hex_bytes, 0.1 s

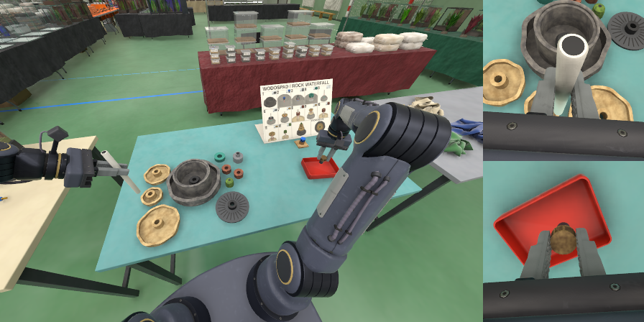R 355 498 485, 0 100 0, -96 0 28, 25. L -365 381 319, 62 64 45, 59 0 -81, 15. Base. Head -21 47. Camera 607, 0 73 68, 100 0 0

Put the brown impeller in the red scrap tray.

7D879D8638027F885CD6F8037FF804800800800FCA800800800800800
